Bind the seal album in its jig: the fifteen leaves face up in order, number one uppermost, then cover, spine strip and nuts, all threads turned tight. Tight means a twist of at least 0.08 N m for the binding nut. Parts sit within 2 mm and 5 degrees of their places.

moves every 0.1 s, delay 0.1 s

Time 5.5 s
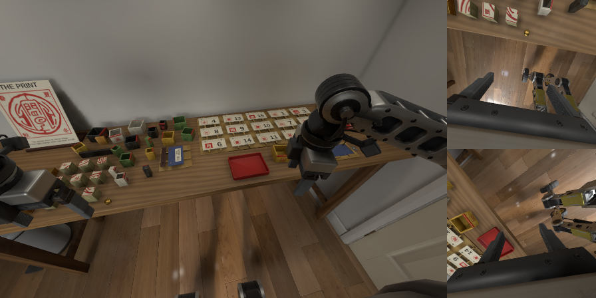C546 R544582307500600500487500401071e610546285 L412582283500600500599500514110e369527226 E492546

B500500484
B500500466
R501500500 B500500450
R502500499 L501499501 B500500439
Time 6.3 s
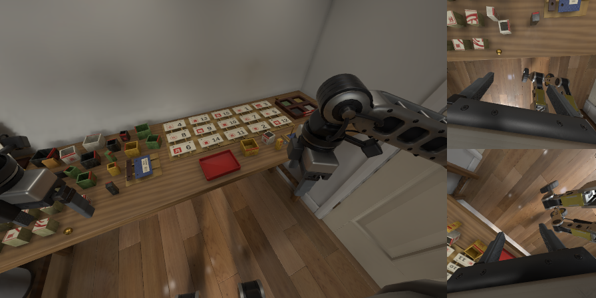C546 R544582307500600500487500401071e610546284 L412582284500600500599500514110e369527226 E492546

L500500499 B500500465
R499500500 B500500482
L499500499 B505500495
R499500501 B516500501
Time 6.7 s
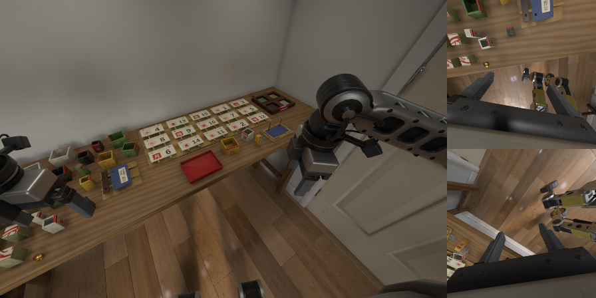C546 R544582307500600500487500401071e610546284 L412582283500600500599500514110e368527226 E492546

B530500501
B543500500
B553500500
B559500500
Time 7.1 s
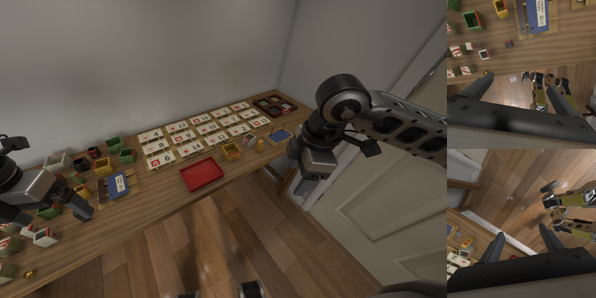C546 R544582307500600500487500401071e609546288 L412582283500600500599500514110e368527229 E492546

B562500500
B561500500
B556500500
B548500500
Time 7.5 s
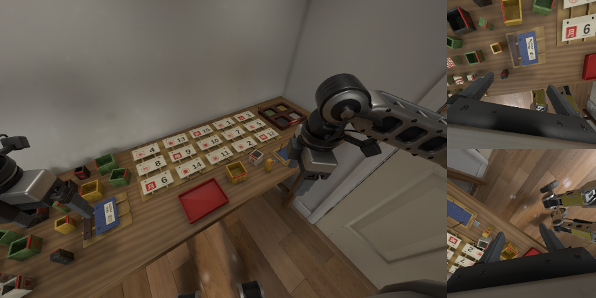C546 R544582307500600500487500401071e610546284 L412582283500600500599500514110e369527226 E492546

B537500500
B524500500
hold
B501500507
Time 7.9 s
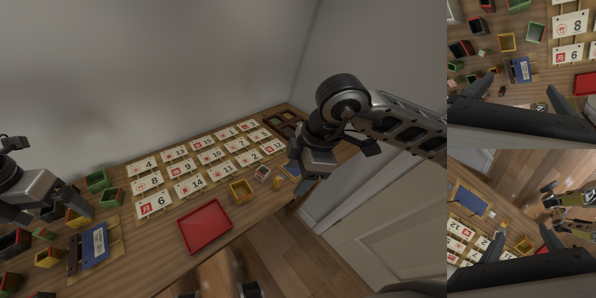C546 R544582307500600500487500401071e610546284 L412582283500600500599500514110e369527225 E492546

B499500518
B500500532
R499500501 L499501500 B502500544
R499500500 B503500555
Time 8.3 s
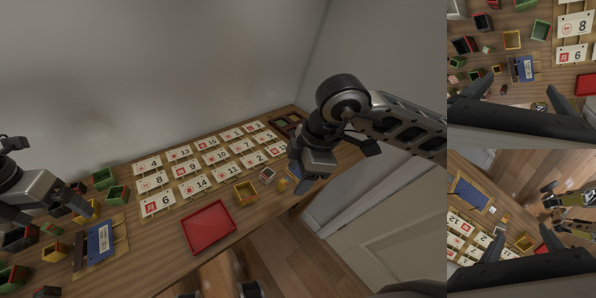C546 R544582307500600500487500401071e610546284 L412582283500600500599500514110e369527226 E492546

L499500499 B503500564
B503500571
B503500575
R499500500 B503500577
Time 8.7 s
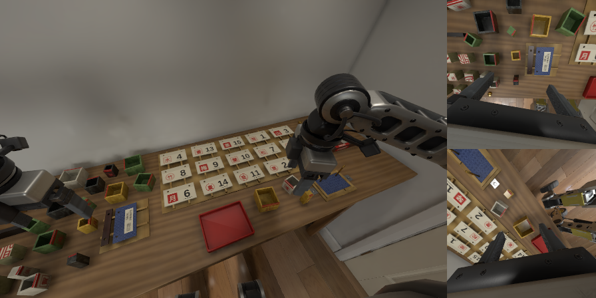C546 R544582307500600500487500401071e610546285 L412582283500600500599500514110e369527225 E492546

B502500576
B502501573
B502501567
B502500560
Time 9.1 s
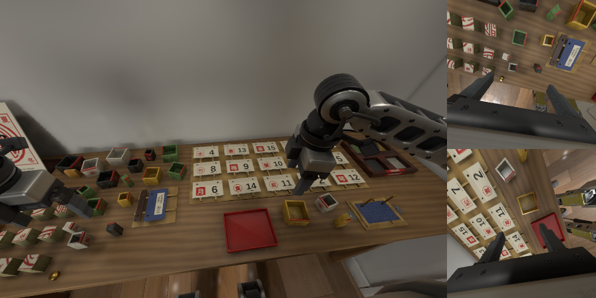C546 R543582307500600500487500401071e609546285 L412582283500600500599500514110e369527225 E492546

R501500500 B502500550
B502500539
B501500526
L501500501 B500500513
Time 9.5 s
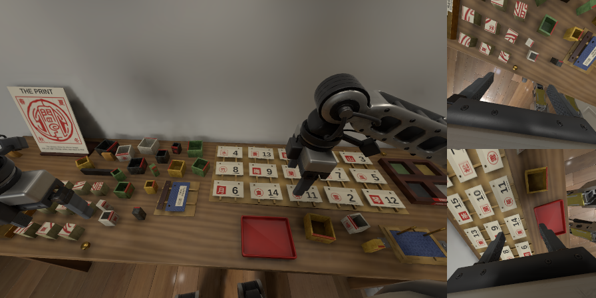C546 R544582307500600500487500401071e610546285 L412582283500600500599500514110e369527225 E492546

R501500499
hold
hold
hold
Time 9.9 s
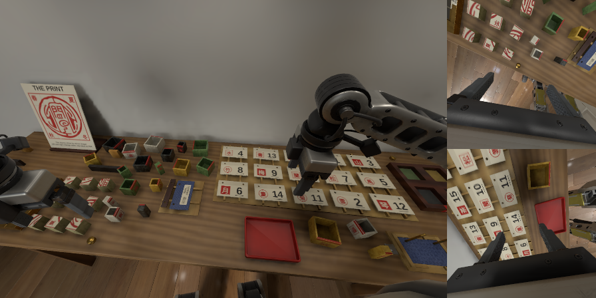C546 R544582307500600500487500401071e610546285 L412582283500600500599500514110e369527226 E492546

hold
E488500
E463499
E434498
E418498
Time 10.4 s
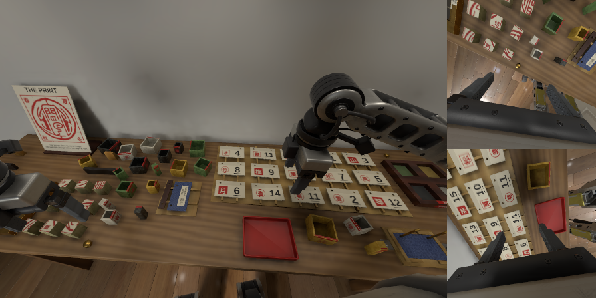C546 R540582309500600500492500400071e607546290 L410582279500600500598500519110e369527220 E489546

E422498
E447499
hold
hold
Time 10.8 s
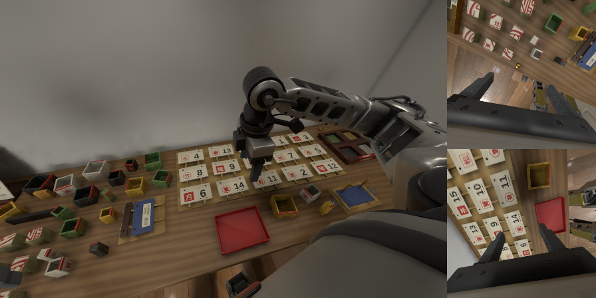C545 R513582318500600500523500403071e583546321 L399582249500600500588500548110e379527180 E471545

hold
hold
hold
hold
R502503511
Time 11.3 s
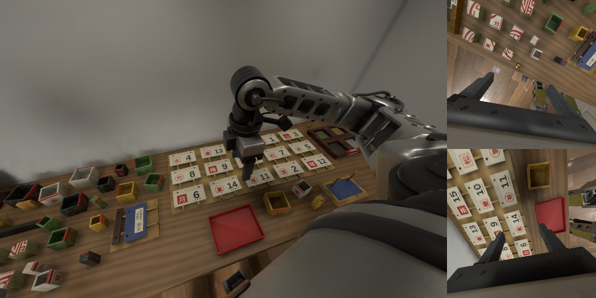C545 R510582318500600500526500404071e580546324 L398582245500600500586500552110e380527175 E469545

R503506524
R505510537
R506513546
R507514551
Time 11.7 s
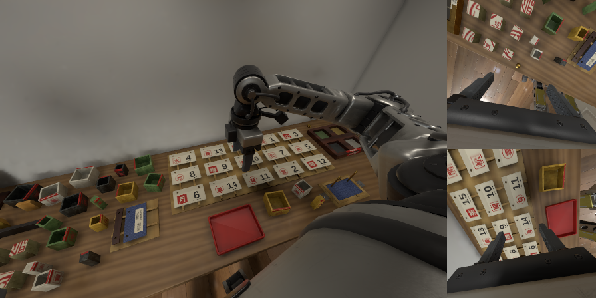C545 R512586330500600500526500404071e582546323 L398582245500600500586500552110e380527175 E469545

R507514552
R506514551
R506514551
R506516551
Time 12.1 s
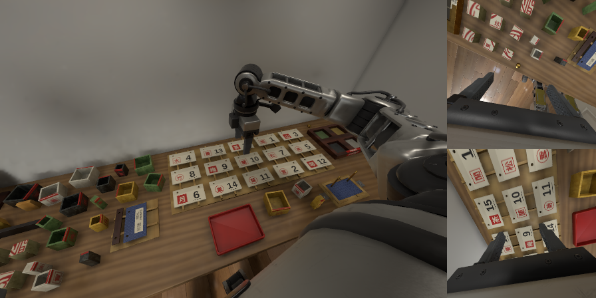C545 R515592352500600499526499404071e581547323 L398582245500600500586500552110e380527175 E469545

R506519549
R505525540501499500500
R503528529
R501526516
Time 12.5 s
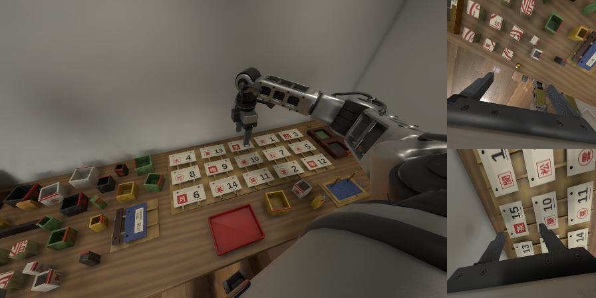C545 R517601370500600499527499404071e574549325 L398582245500600500586500552110e380527175 E469545

R500519505
R500510500
R499503500
hold
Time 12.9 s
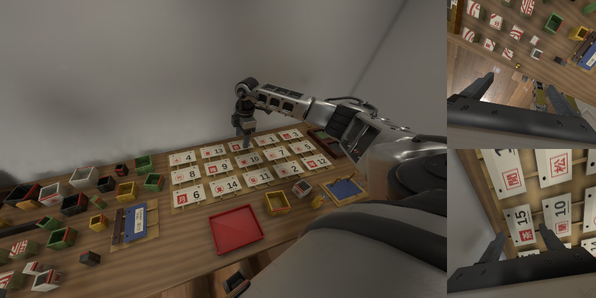C545 R518608373500600500527500404071e572551325 L398582245500600500586500552110e380527175 E469545

hold
R499509500
R498518500
R499518500
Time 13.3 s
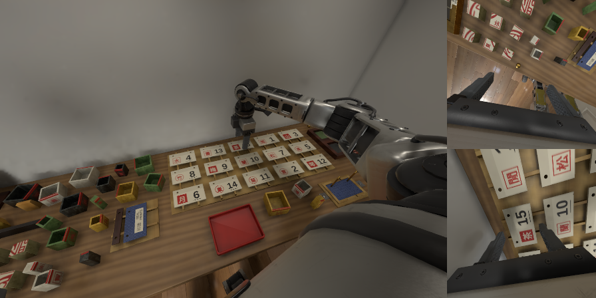C545 R517610373500600500527500404071e572552326 L398582245500600500586500552110e380527175 E469545

R500512500
R500505500
hold
hold
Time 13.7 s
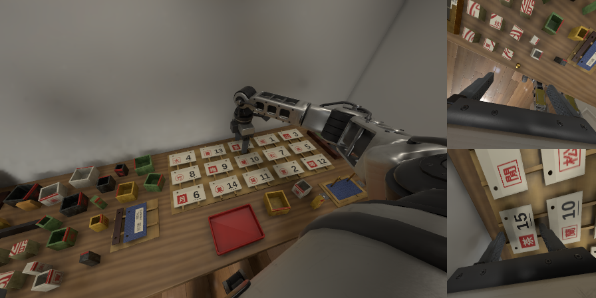C545 R517615373500600500527500404071e571554325 L398582245500600500586500552110e380527175 E469545

R500500500500500500483
hold
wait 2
R500498500
R500488500
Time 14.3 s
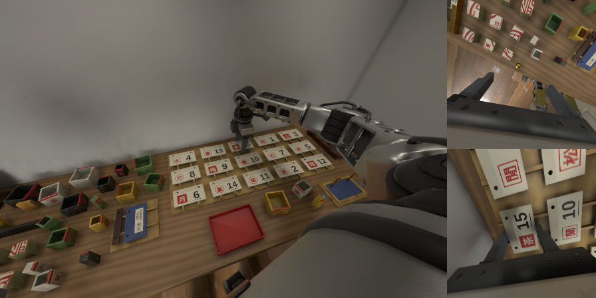C545 R517615373500600500527500404057e571554325 L398582245500600500586500552110e380527175 E469545

R502476499
R509464495
R517460489
R530470481
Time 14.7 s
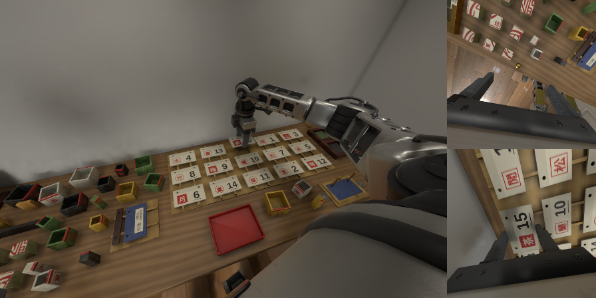C545 R518606372500600500527500404057e573550325 L398582245500600500586500552110e381527175 E469545

R540486475
R546496472
R546499471499499500500
R546500470
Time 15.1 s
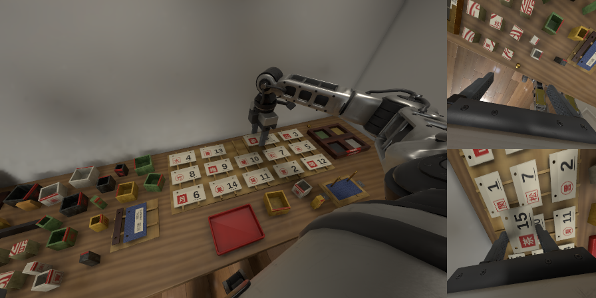C545 R534597362500600500527500404057e590543317 L398582245500600500586500552110e380527175 E469545

R546500471
R547500471
R547500471500499500500
R546500471
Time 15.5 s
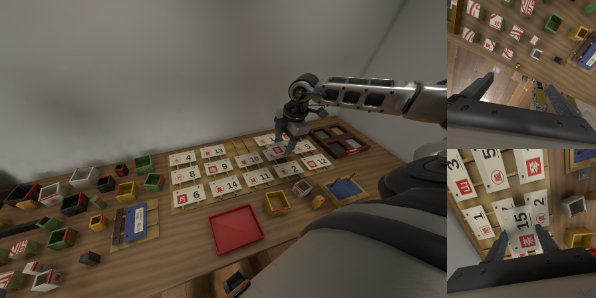C545 R554597350500600500528500404057e606528303 L398582245500600500586500552110e380527175 E469545

R546500471
R547500472e509463462
R547500472e506469462
R547500471
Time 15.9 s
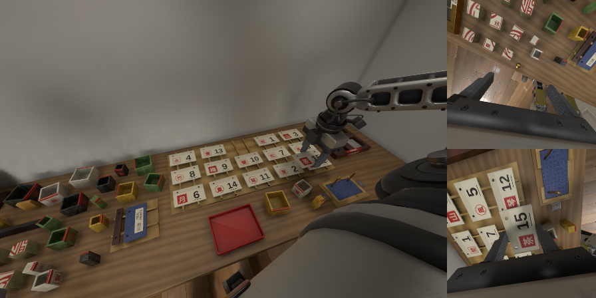C545 R573597337500600500529500404057e612509286 L398582245500600500586500552110e381527175 E469545

R546500471499499500500
R543501473
R538503477
R527506484500500499500
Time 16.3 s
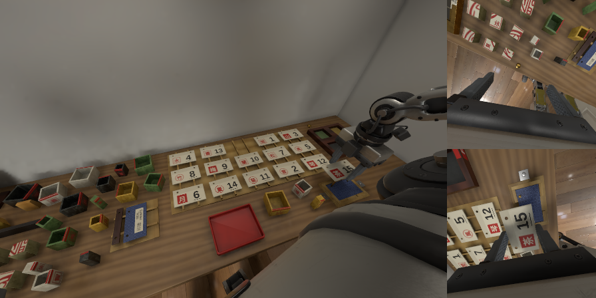C545 R593597325499600500530500405057e613498272 L398582245500600500586500552110e380527175 E469545

R516508490
R507506496
R502502499
hold
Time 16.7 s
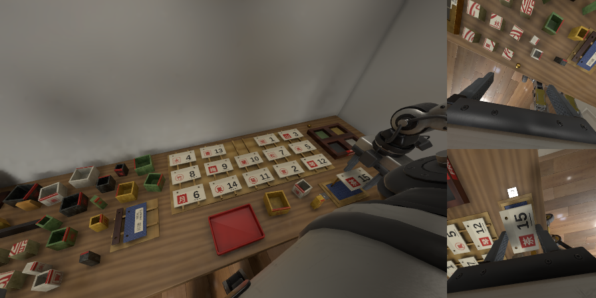C545 R601600320500600500530500405057e613497268 L398582245500600500586500552110e380527175 E469545

hold
R499500502500499500500
R498500503
R498501502500499500500
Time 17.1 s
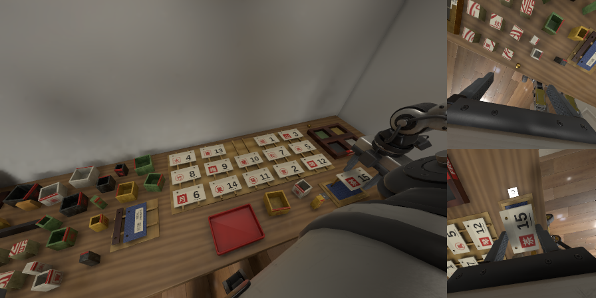C545 R601600321500600500531500405057e613497268 L398582245500600500586500552110e380527175 E469545

R499502501
R500504500
R500506500
R500505500
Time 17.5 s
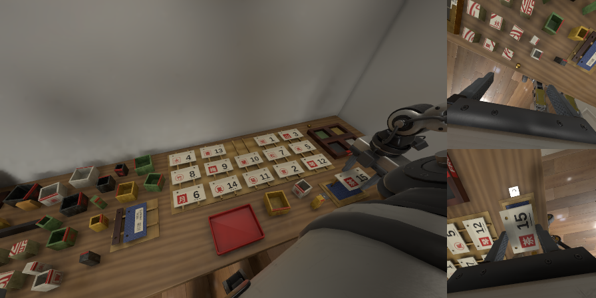C545 R600601321500600500531500405057e613497269 L398582245500600500586500552110e380527175 E469545

hold
hold
hold
R500514500
R500528500
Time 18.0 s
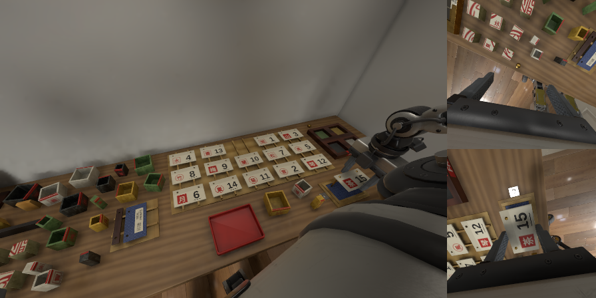C545 R600602321500600500531500405057e613498270 L398582245500600500586500552110e380527175 E469545

R500530500e503516516
R500523500e503514511
R500514500
R500507500500500500514
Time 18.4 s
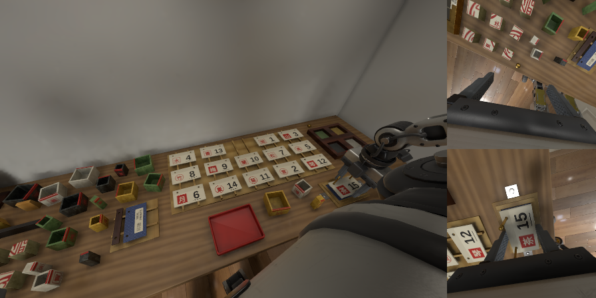C545 R600614321500600500531500405057e614504276 L398582245500600500586500552110e380527175 E469545

hold
hold
hold
R500498500
R500488500
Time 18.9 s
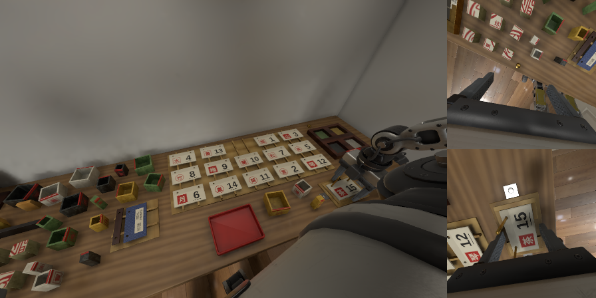C545 R600615321500600500531500405071e614505277 L398583245500600500586500552110e380527175 E469545

R499476500
R495464500
R489458500
R473469501
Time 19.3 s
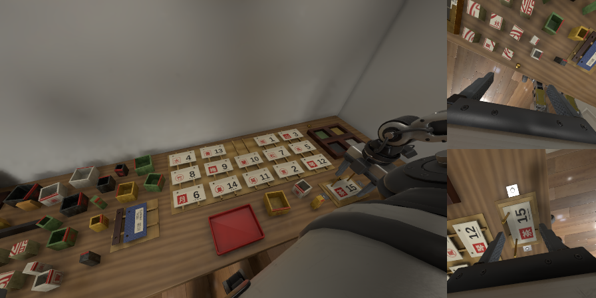C545 R599606321500600500531500405071e613500272 L398583245500600500586500552110e380527175 E469545

R456485501
R447496502
R446499501e501514522
R446501501e503520525
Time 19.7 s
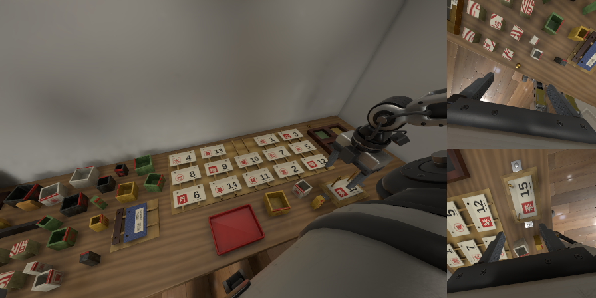C545 R583597322500600500531500405071e612498273 L398583245500600500586500552110e380527175 E469545

R446501502
R446500501
R447500501
R447500501
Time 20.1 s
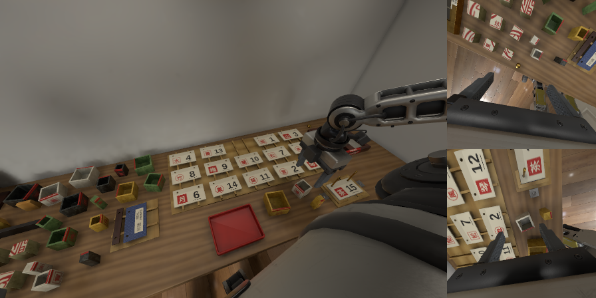C545 R560597322500600500531499405071e612508286 L398582245500600500586500551110e380527175 E469545

R446501501
R446501502
R446500502500499500500
R446500501
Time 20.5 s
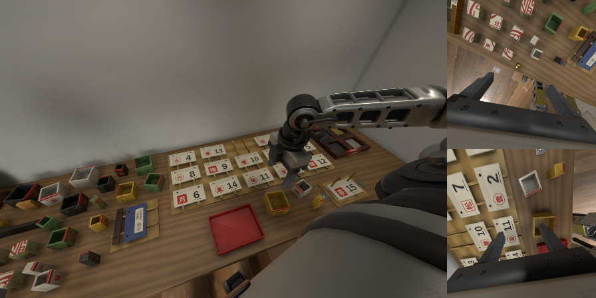C545 R538597323500600500531500405071e606529304 L398582245500600500586500552110e380527175 E469545

R446500501e453543535
R446502501e449534531
R448506501e449531524
R456515500
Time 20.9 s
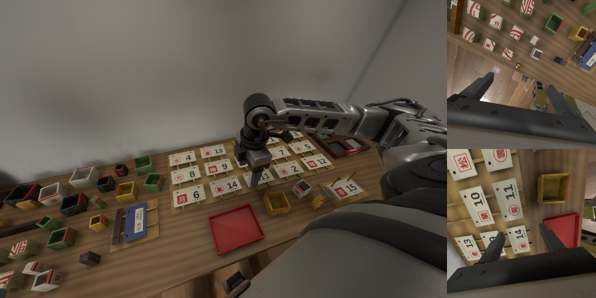C545 R515597323501600500532499405071e586549319 L398582245500600500586500552110e380527175 E469545

R467522500
R482522500501500501500
R494518499
R500510499
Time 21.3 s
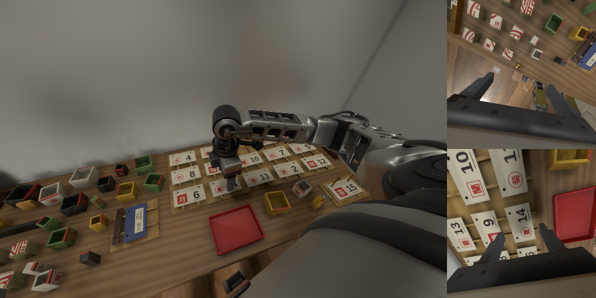C545 R500605324501600500532500405071e572558323 L398582245500600500586500552110e381527175 E469545

hold
hold
R500500500
R500502500
R500509500
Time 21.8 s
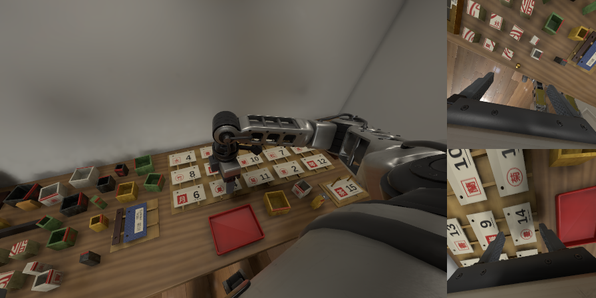C545 R500608323500600500532500405071e572559322 L398582245500600500586500552110e380527175 E469545

R500517500
R500517501
R500512500
R500506500
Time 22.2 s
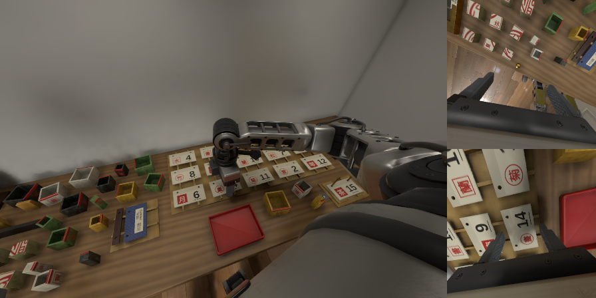C545 R500613323500600500532500405071e572561321 L398582245500600500586500552110e380527175 E469545

hold
hold
R500500500500500500483
hold
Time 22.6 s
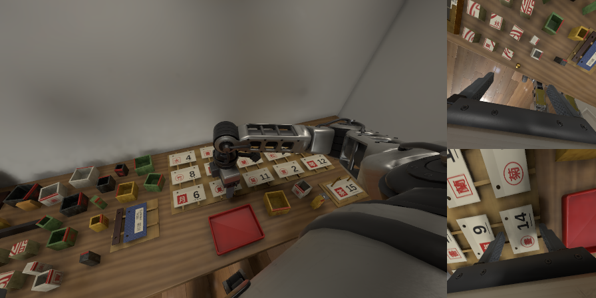C545 R500615323500600500532500405071e572561321 L398582245500600500586500552110e380527175 E469545

hold
hold
R500498500
R500488500
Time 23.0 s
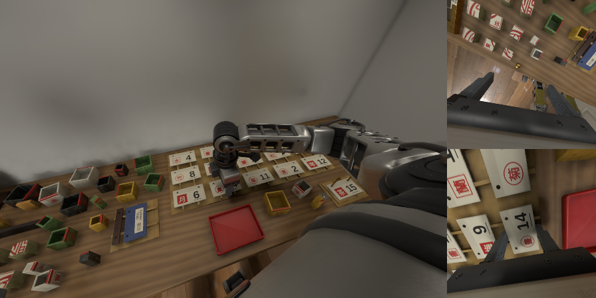C545 R500615323500600500532500405057e572561321 L398582245500600500586500552110e380527175 E469545

R502475500
R510464500
R521460500
R536470500
